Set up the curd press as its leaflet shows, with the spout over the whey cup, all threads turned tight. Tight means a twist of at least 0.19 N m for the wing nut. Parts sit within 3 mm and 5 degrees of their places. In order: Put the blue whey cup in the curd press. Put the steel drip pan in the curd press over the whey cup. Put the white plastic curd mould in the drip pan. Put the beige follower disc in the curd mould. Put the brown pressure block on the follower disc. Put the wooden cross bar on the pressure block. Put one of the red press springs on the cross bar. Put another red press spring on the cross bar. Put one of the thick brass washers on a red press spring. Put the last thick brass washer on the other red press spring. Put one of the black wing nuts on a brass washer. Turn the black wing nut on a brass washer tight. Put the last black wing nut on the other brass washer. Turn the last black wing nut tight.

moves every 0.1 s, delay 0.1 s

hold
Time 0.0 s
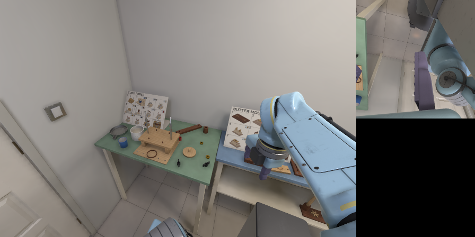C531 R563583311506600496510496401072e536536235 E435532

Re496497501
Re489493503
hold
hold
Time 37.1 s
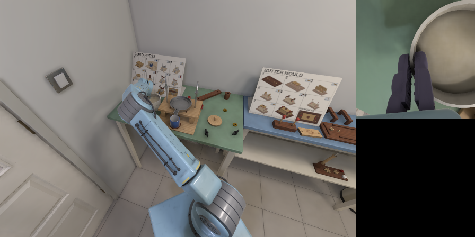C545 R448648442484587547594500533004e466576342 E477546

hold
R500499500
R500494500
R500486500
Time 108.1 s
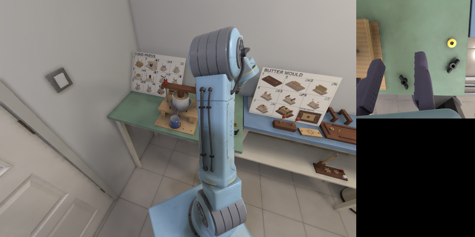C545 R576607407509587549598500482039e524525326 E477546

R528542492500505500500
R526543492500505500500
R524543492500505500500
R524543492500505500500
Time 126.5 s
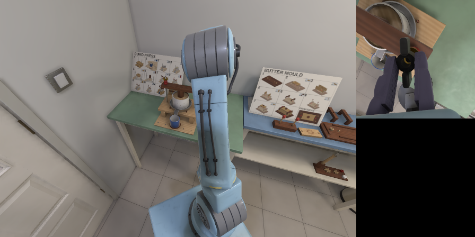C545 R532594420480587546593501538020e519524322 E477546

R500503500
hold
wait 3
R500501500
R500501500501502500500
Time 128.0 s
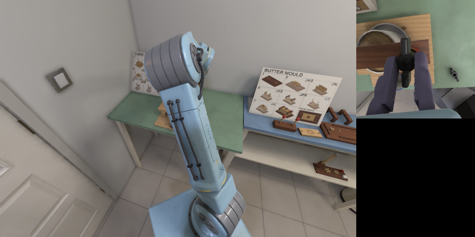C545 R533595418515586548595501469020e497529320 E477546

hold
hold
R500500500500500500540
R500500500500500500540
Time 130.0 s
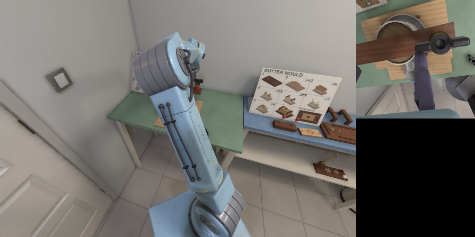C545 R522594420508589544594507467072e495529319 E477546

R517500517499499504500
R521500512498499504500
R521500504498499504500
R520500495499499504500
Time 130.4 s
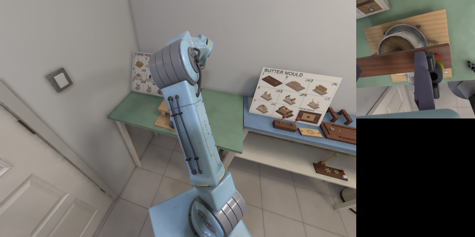C545 R530594426501591541594513469072e503532329 E477546

R517500486499500503500
R512500479
R502500477
R493500478
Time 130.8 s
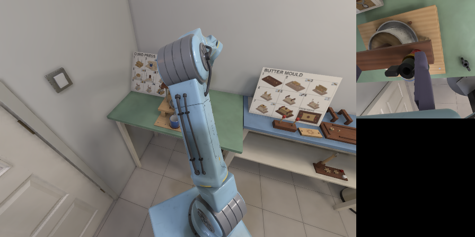C545 R535594420499591541594515469072e506529326 E477546

R485501483
R479501488
R478500495
R479500503
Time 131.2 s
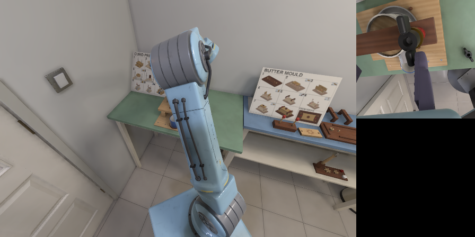C545 R527594413499591541594515469072e503525318 E477546

R483500512
R488501519
R497501522
R506500522
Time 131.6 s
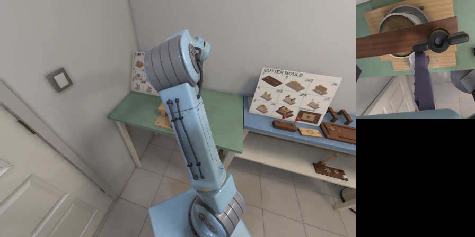C545 R522594419499591540594515469072e501528321 E477546

R514500519
R520500514
R522500507
R521500498
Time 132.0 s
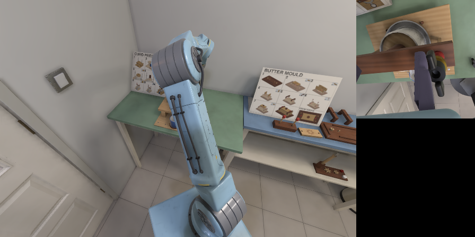C545 R530594426499592540594515469072e504532329 E477546

R518500489
R513500481
R505500477
R496500478
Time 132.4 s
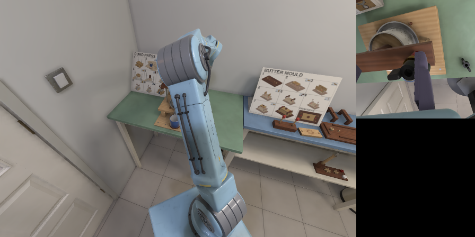C545 R535594419499591541594515469072e506528324 E477546

R488501481
R481501485
R478500493
R478500501
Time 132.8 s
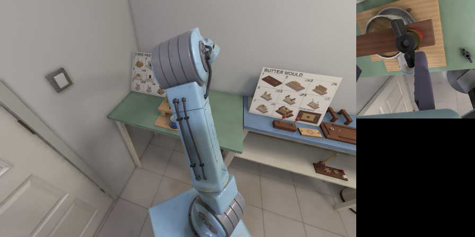C545 R529594413499591541594515469072e505525319 E477546

R481501509
R485500517
R493500521
R503501522
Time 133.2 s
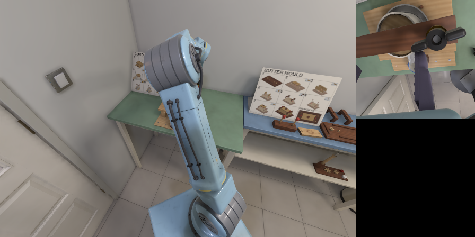C545 R522594418499591540594515469072e501528320 E477546

R512500519
R519500516
R522500510
R522500502
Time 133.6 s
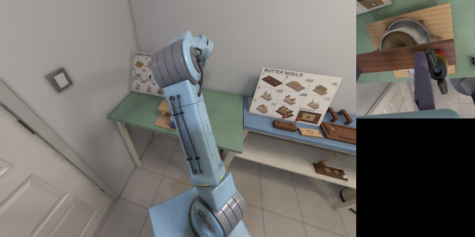C545 R528594426499592540594515468072e502532328 E477546

R518500492
R514500483
R507501477
R500501477
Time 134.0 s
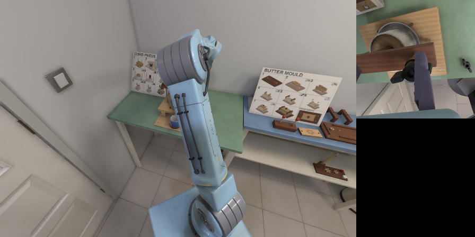C545 R535594421499591541594515469072e506530327 E477546

R492501480
R482500485
R477500491
R478500497
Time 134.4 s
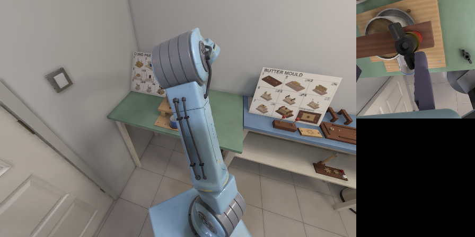C545 R530594414499591541594515469072e505526319 E477546

R481500506
R484500516
R491500521
R500501522
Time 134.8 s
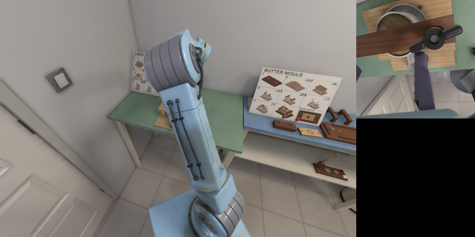C545 R522594418499592540594515469072e500529322 E477546

R509500520
R517500517
R522500511
R522500505
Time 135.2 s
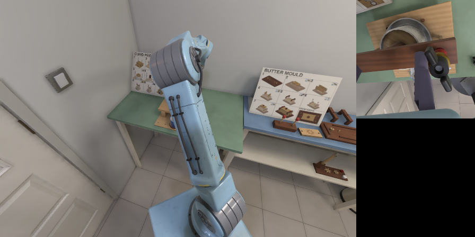C545 R528595426499592540594515469072e503532329 E477546

R519500495
R516501485
R510501479
R501501479
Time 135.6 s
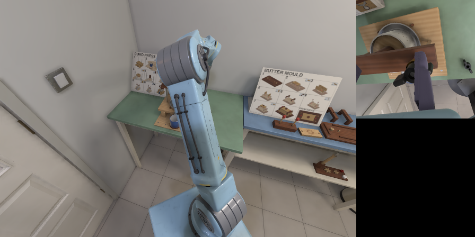C545 R535595421499591541594515469072e506529326 E477546

R498500485
R498500492
hold
hold
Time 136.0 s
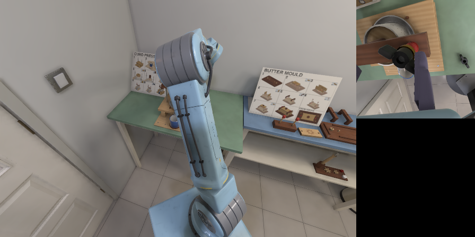C545 R534595417499591541594515469072e506527323 E477546

hold
R497500498
R496500496
R495500495
R494500495
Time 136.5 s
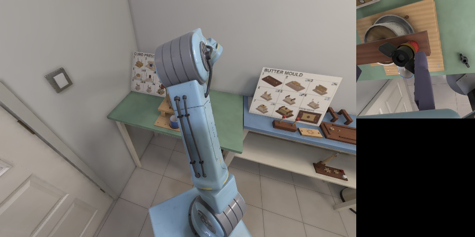C545 R534595416499591541594515468072e505527321 E477546

hold
hold
hold
R499500498499499500466
R502496499
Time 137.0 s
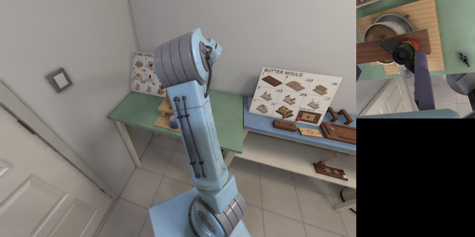C545 R534595416499591541594515468072e505527321 E477546

R502481500
R501468497
R501481480500496499500
R502505465500493498500
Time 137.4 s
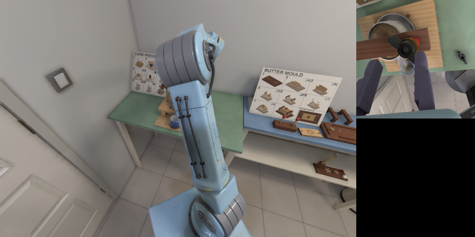C545 R534587415499591540594514469037e507525319 E477546

R505525462500492497500
R509536469500491497500
R511542476500491497500
R513543481500492497500
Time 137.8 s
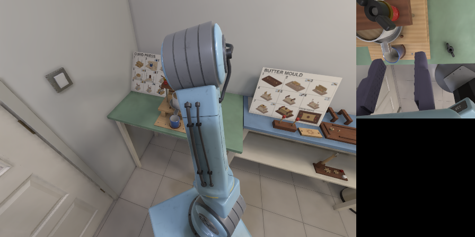C545 R537595401498591541598511481038e511519309 E477546

R514545484500492497500
R515545486500493497500
R515546487500493497500
R514545488500492497500
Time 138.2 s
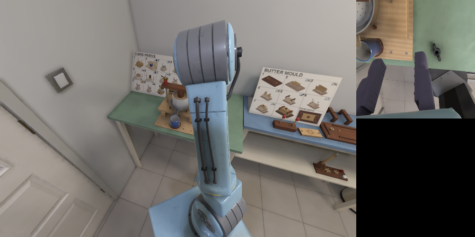C545 R543615394497591540599507492038e516520313 E477546

R513541489500493498500
R512537490500494498500
R511534491500494498500
R510534491500494498500
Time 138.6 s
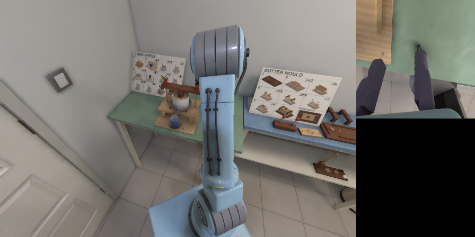C545 R549635388496592540600503503038e526525326 E477546

R510534491501494498500
R508523494501496498500
R504509498500498499500
hold
